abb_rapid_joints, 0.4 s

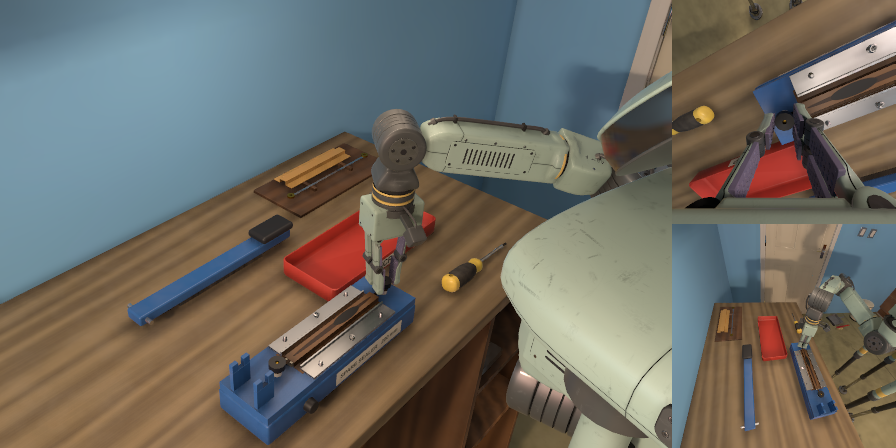R joints 65 103 -69 126 113 -98 72, 580 3 96, 0 0 -100, 13 99 0, 23. Torso joints 605. Base. Camera -90 548 793, 68 -45 -57, -53 -85 4
MoveAbsJ [65.5,103.1,-69.4,126.3,112.9,-98.4,72.5], vmax, fine, tool0;
g_MoveTo 22.7;
Set_torso [604.6];
Set_base [0.0,0.0,0.0];

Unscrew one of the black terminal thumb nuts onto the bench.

MoveAbsJ [65.1,102.3,-69.1,126.3,112.4,-99.1,16.7], vmax, fine, tool0;
g_MoveTo 19.9;
Set_base [-0.1,-0.1,0.0];
